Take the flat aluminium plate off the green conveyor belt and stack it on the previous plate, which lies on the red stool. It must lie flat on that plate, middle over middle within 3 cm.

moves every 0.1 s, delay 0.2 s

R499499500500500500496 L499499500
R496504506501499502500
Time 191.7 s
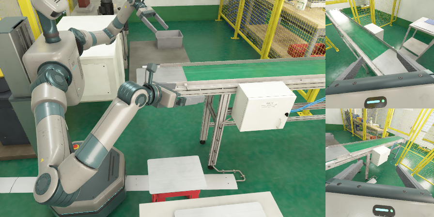C538 R523619434568538563570493429128e423643349 L498626620567556451449486415128e399653666

R490513514502498506492
R483524527504497511500
R477534537506496515492
R473540545507495518500
R471544548508494520493
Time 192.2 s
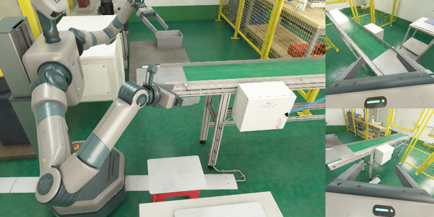C538 R518626442562542566572504431109e425645350 L498626620567556451449486415128e399653666

R470544549508494520500
R469544549508494520492
R469543549508494520500
R469543549508493521493
R469543549508493521500
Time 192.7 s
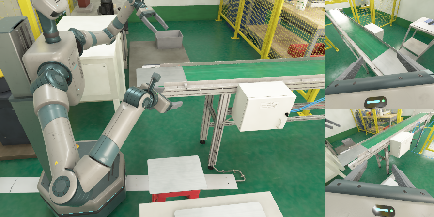C538 R506645463542549576572533439094e431655356 L498626620567556451449486415128e399653666

R469543549507493520493
R468541550507494520500
R467539550508494520492
R466537551508494521500
R465535552508494521492
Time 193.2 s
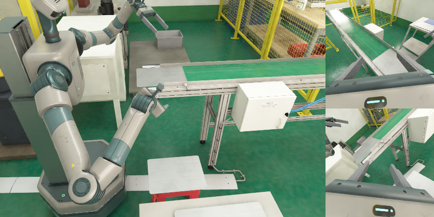C538 R493664485519549585562561451072e437670366 L498626620567556451449486415128e399653666

R464531553508494521500
R463528553508494521494
R463524552509496520500
R464521551510500518496
R466517550512505515500
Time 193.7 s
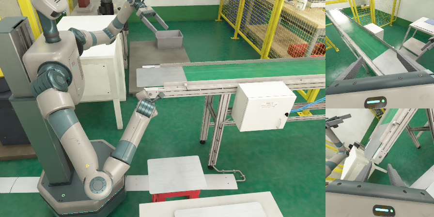C538 R478678508497541591543583465058e440687381 L498626620567556451449486415128e399653666

R469513548513511512496
R470510547514515510500
R470507546514517509496
R470504546515517509500
R470502545515517509496
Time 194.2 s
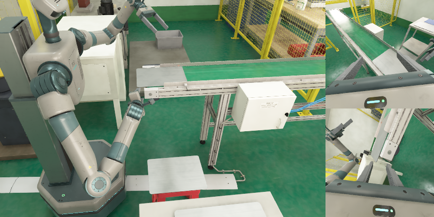C538 R464684529505523597521595477046e426708397 L498626620567556451449486415128e399653666

R470501545515517510500
R470500544514517510500
R473498538512515508500
R478497530509513506500
R486498519506508504500
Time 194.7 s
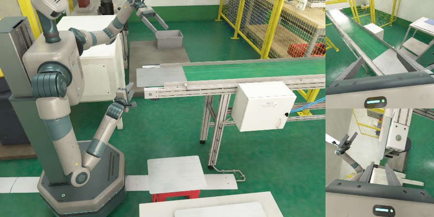C538 R451685549527504596504600495042e390727427 L498626620567556450449486415128e399653666

R493499509503504502497
R498499502501501501497
hold
R499499499
hold
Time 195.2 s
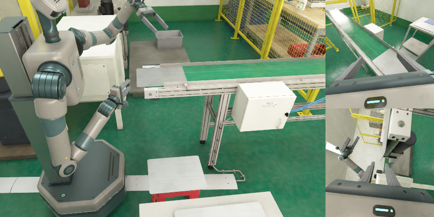C538 R448684554533500594500600500039e377728437 L498626620567556451449486415128e399653666

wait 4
R498499499
hold
hold
hold
R501500499500500500492
R509503503e511501501
R518506508500500500485e520502504
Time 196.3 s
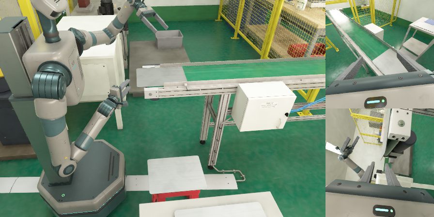C538 R448684554533500594500600500039e376728437 L498626620567556451449486415128e399653666

R528507513e530502509
R534505516500500500495e534502514
R535503516e535501516
R532501515e532500516
R523499510e523500512
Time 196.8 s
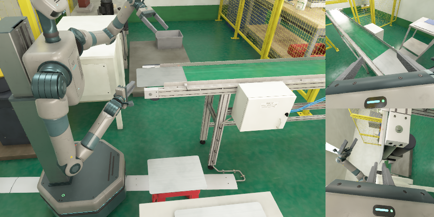C538 R458687559533500594500600500017e388729441 L498626620567556451449486415128e399653666

R515499506e515500508
Re507500504
hold
hold
R499499500500501499483
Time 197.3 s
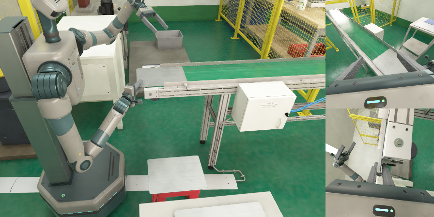C538 R466687563533500594500600500017e395728444 L498626620567556451449486415128e399653666

hold
hold
R500498499500500500500
hold
hold
hold
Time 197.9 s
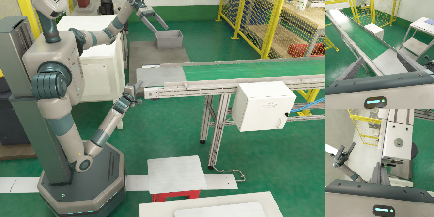C538 R466687563534500594500600500003e394729444 L498626620567556451449486415128e399653666

R500489499
R500479499
R499463499e511499521
R499454499
R498453500
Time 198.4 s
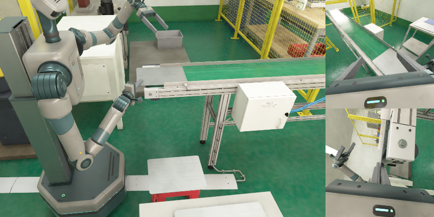C538 R466683563534504594497600497003e396728449 L498626620567556451449486415128e399653666

R498463500
R499477500
hold
hold
hold
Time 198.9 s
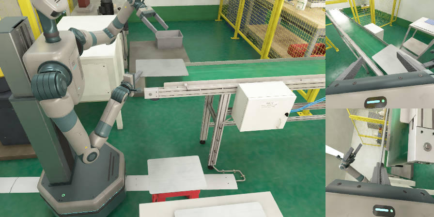C538 R466670563534503594498600498003e401727457 L498626620567556451449486415128e399653666

hold
R505495489
R511492477
R521489461502501497500e523498462
R527487451502502497500e526496453
R531486444e527493446
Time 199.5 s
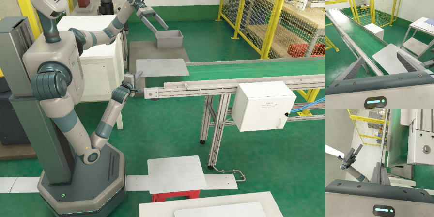C538 R468669559533503594498600498003e405727451 L498626620567555451449486415128e399653666

R531486441502502498500e524490443
R529489440502502498500e518488439
R527492438502503498500e509486436
R523497436502503497500e499485432
R519502435e489482431
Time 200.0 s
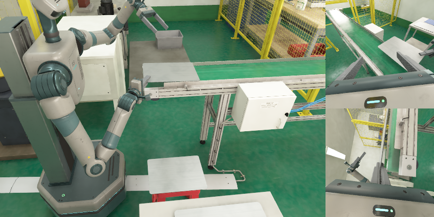C538 R481664535535502594498600498003e417722426 L498626620567555450449486415128e399653666

R515507434e480480431
R511512435501503498500e472478434
R507517436e464478439
R502524438e456480448
R497532443
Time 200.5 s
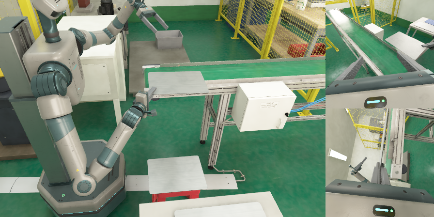C538 R489667507537501593499600499003e409713395 L498626620567555450449486415128e399653666

R492540449501502499500
R486548459
R481554468501501499500
R477558477e447512518
R475560482501499498500e451514524
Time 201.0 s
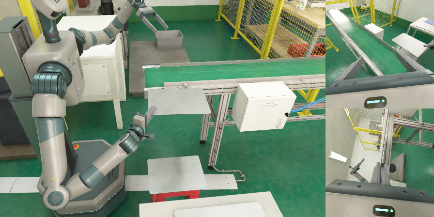C538 R487684484539501592499600499003e387708384 L498626620567555450449486415128e399653666

R475560484e455513526
R476560483501499498500e462511525
R478560480e469509523
R481560477501499499500e477508521
R485559473501499499500e486508518
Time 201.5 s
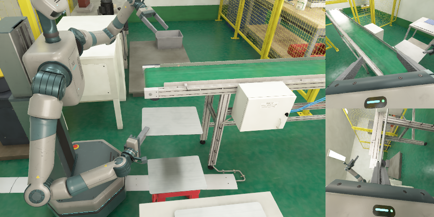C538 R477710475538501593499600499003e369712391 L498626620567556450449486415128e399653666

R489558470
R494556466501499498500
R497554464501498498500
R501551461
R504549459501498499500
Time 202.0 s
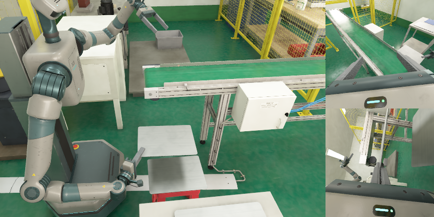C538 R473735461536501593499600499003e367714395 L498626620567556451449486415128e399653666

R506548458
R507545460501498499500
R505537467
R504526476
R501515488
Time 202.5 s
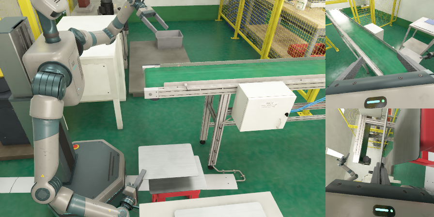C538 R476757443534501594498600499003e382715394 L498626620567556451449486415128e399653666

hold
hold
hold
hold
R499497500503500497500
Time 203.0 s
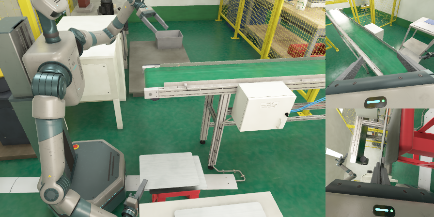C538 R477763438534502594498600498003e386715394 L498626620567556451449486415128e399653666

R499497500503500496500
R500503500
R500514501
R500522501
R500521501
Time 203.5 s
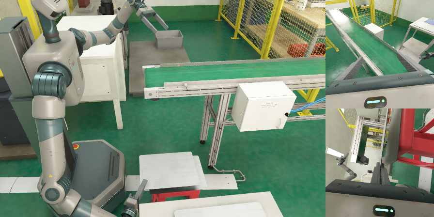C538 R476765438534501594500600500003e388716396 L498626620567556451449486415128e399653666

R500517500
R500512500
R500509501501500499516
hold
hold
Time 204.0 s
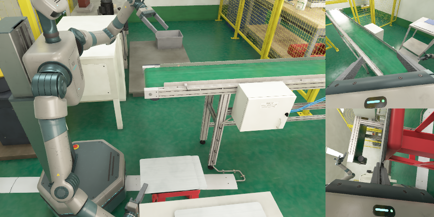C538 R477773438534500594500600500018e395717399 L498626620567556451449486415128e399653666

R499500500
R499499499500500500500
hold
hold
hold
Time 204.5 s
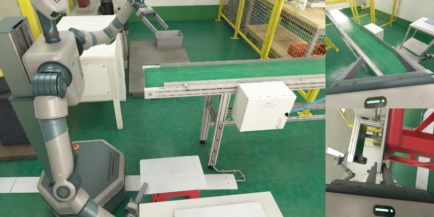C538 R477773438534500594500600500019e396717399 L498626620567556451449486415128e399653666

R492501509
R484502518
R475502528e466507513
R471501532
R473500531
R477498526
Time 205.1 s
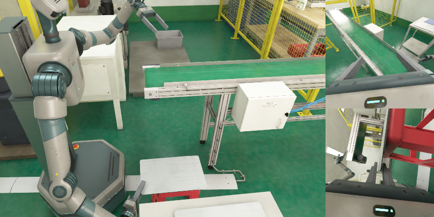C538 R471774445534500594500600500019e386719402 L498626620567556451449486415128e399653666

R485492516
R493488508
R503488502
R511493501
R516497501
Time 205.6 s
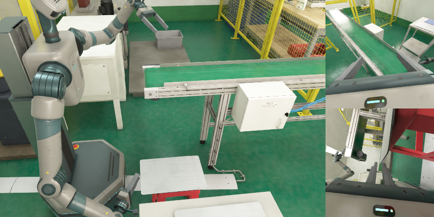C538 R464772453534500594500600500019e376719404 L498626620567556451449486415128e399653666

R518499502
R518500502
R519499502
R518499501
R516499501
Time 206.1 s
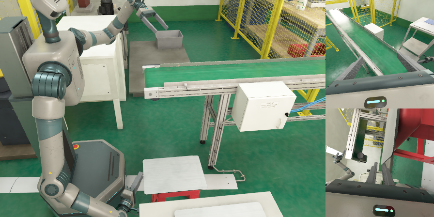C538 R471771454533500594500600500019e383720405 L498626620567556451449486415128e399653666

R510500501
R505500500
hold
hold
R500499500
